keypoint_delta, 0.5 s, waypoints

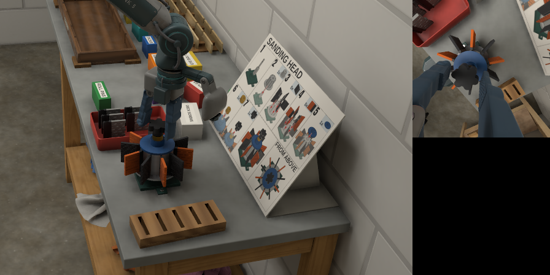R -21 848 1284, 0 100 0, 85 0 -52, 60. Camera 993, 5 55 83, 100 -8 0

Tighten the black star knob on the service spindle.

R498500531504500411498500587
